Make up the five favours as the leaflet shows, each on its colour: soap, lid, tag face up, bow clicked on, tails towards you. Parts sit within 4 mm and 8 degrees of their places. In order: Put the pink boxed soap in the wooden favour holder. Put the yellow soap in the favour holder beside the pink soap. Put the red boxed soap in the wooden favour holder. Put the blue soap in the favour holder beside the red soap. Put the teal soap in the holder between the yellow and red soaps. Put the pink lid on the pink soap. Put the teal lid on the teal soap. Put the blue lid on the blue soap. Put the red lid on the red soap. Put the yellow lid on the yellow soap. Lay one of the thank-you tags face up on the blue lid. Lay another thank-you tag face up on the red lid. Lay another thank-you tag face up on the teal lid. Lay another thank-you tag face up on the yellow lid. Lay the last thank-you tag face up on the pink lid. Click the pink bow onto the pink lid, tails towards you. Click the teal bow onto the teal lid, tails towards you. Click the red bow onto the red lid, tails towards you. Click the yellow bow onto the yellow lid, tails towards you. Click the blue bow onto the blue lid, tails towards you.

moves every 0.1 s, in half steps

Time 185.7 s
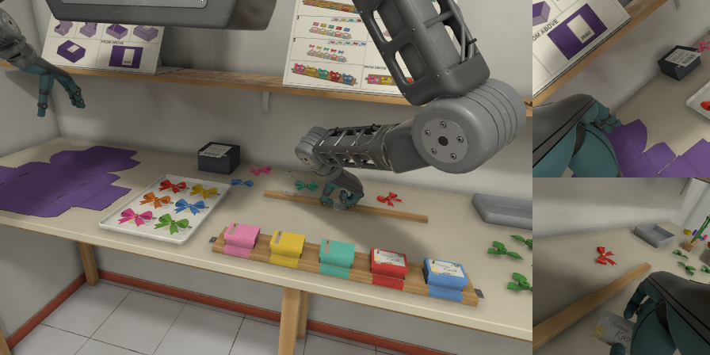C525 R555607444495597522599502515022t517522606i517572608m506545565r490543558e567526354 L364558474500600500463500407096t515512623i521394624m504394625r487393622e378506367

hold
R499496477500486500500e526474486
R494492457500470500500e547450473
R492488443498462501500i500496498m500500501
R490488447498462501500
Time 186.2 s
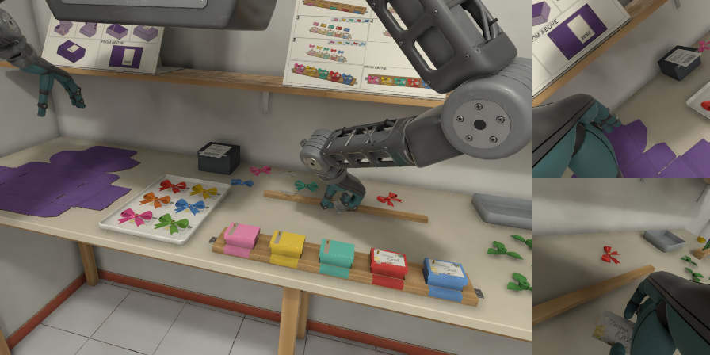C525 R554606439492597521596502528022t517522606i517572608m506545565r490543558e575517349 L364558474500600500463500407096t515512623i521394624m504394625r487393622e378506367

R490490450500462500500
R491492449500464500500
R490492447500464500500
R488492448501462502500
R490494447501462502500
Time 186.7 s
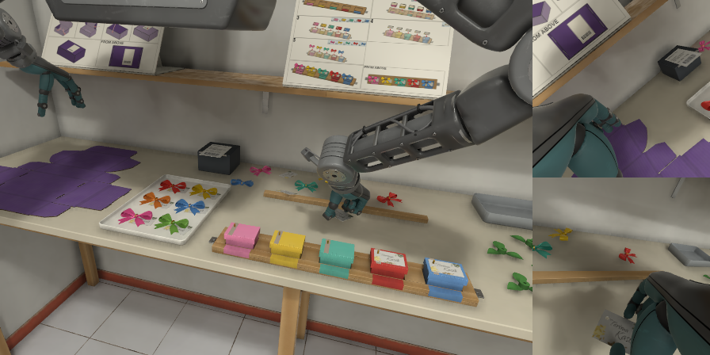C525 R551603425486598517581502559022t517522606i517572607m506545566r490543558e585501345 L364558474500600500463500407096t515512623i521394624m504394625r487393622e378506367

R491496449500464500500
R490498450500464500500
R488498448498464501500
R492498446498462501500
R491498449500462500500
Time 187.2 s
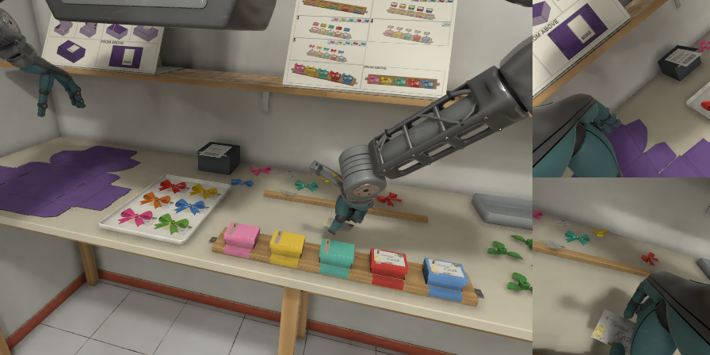C525 R548602410480597511556502583022t517522606i517572607m506545566r490543558e592488346 L364558474500600500463500407096t515512623i521394624m504394625r487393622e378506367

R490502450500464500500
R491504452500466500500
R494504461500472500500
R496502472500480500500
R496502486498490501500
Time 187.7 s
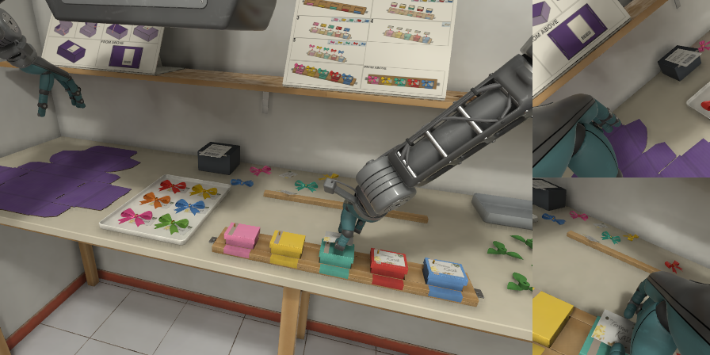C525 R546603398478597505527502596022t517522606i517572607m506545566r490543558e595481347 L364558474500600500463500407096t515512623i521394624m504394625r487393622e378506367

hold
hold
hold
R500504500502500503500
R502510499503498505500
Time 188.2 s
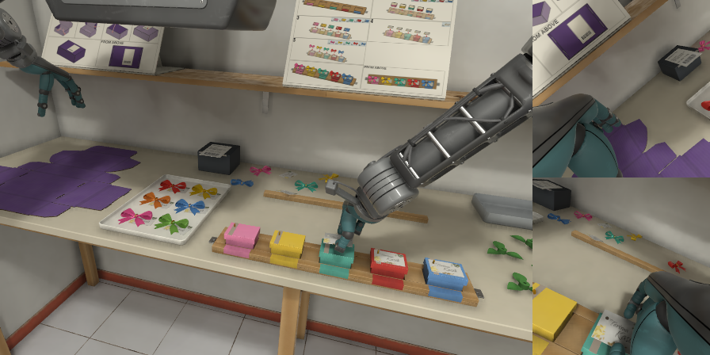C525 R545603397477597504526502596022t517522606i517572607m506545566r490543558e595481347 L364558474500600500463500407096t515512623i521394624m504394625r487393622e378506367

R502514499502498503500
R501512502
R501512502501500502500
R500510500
R499508498
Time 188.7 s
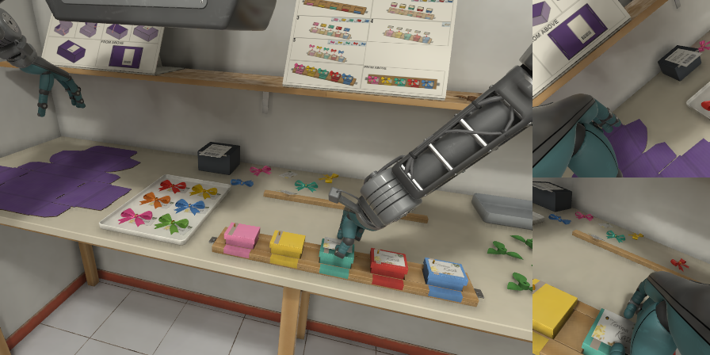C525 R545606397474597505525501597022t517522606i517572607m506545566r490543558e594484346 L364558474500600500464500407096t515512623i521394624m504394625r487393622e378506367

hold
R500500500
hold
R500500500
R500506500
R500510500t499501500i501497499
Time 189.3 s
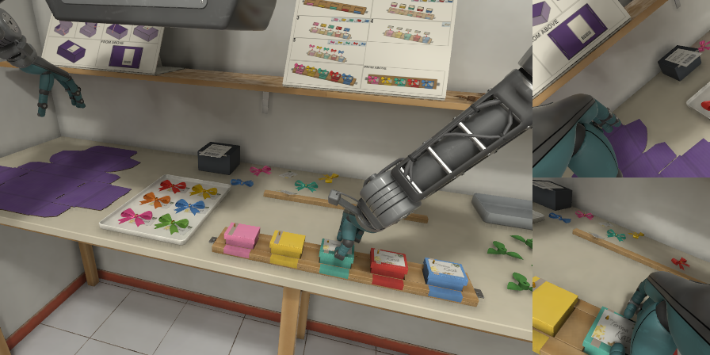C525 R545608397475597505525502597022t517522606i517572607m506545566r490543558e593485346 L364558474500600500464500407096t515512623i521394624m504394625r487393622e378506367

Ri500499500
R500502500t500499500i500501500
Rt499497500i499504500
Rt499495500i499506500
Rt499495501
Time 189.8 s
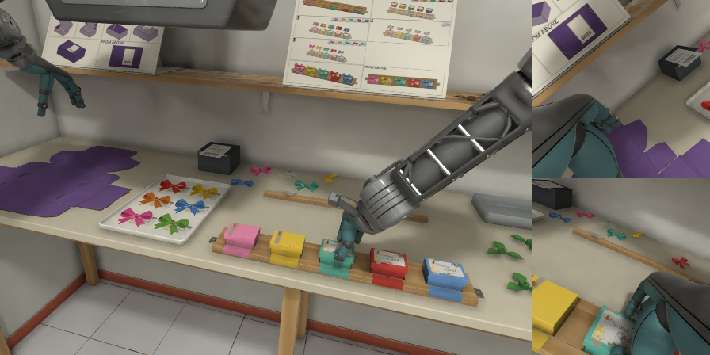C525 R545608397475597505525501597026t516519606i516575607m506545566r490543558e593485345 L364558474500600500463500407096t515512623i521394624m504394625r487393622e378506367

hold
Rt500497500i500502500
Rt499497500
hold
R498500501t500498500
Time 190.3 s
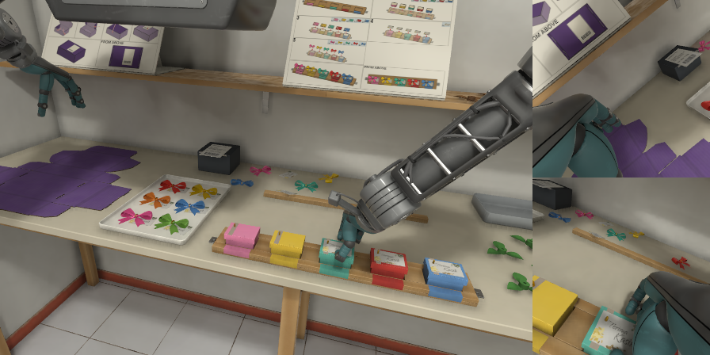C525 R545608397475597505525502597031t516516607i516578607m506545566r490543558e593485345 L364558474500600500463500407096t515512623i521394624m504394625r487393622e378506367

R498486501t500498500i500499500
R498472508t499494505i499505508m500500502r500499502
R496466531500504500500t499491512i499508513m500499505r500498504
R491468558501508502500t499494510i499508511m500500505r500499505
R488478581501510502500m500499505r500499505
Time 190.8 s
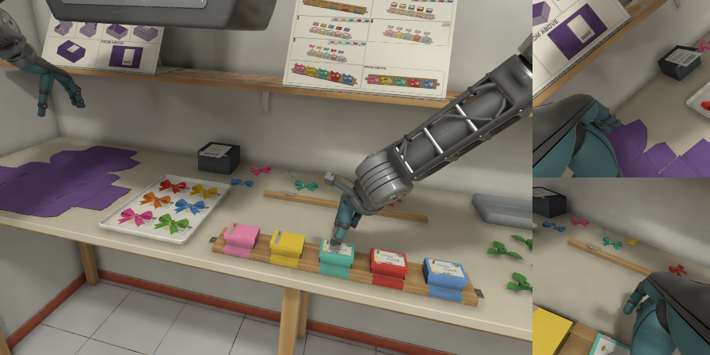C525 R544601406474596506529502596043t515507618i515587620m506544571r490541562e595482348 L364558474500600500463500407096t515512623i521394624m504394625r487393622e378506367

R487490598501512502500m500500504r500499504
R484502605501512502500t500500501e483560506
R483506608501512502500t500499501
R485508607501514502500
R485510604501514502500
